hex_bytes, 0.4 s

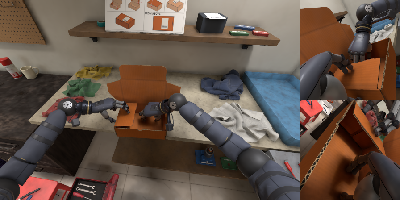R 5 555 428, 0 96 27, -98 -5 17, 46, tips 13 20 123, 23 79 125, 7 82 125, -10 41 64, -21 39 58. L -141 492 402, 55 83 6, -75 52 -41, 62, tips 15 -8 125, 24 -86 125, 6 -85 125, -10 -40 66, -21 -39 59. Base. Head 8 44. Camera 1393, 0 69 72, 100 0 0

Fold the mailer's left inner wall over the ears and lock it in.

80080080080080080069F8008008008008008008008008008008008008008008007AE7C48AA4425CBAAC9F08097967F27F88657F980185D7F18028027C580B8017DE800800800800800
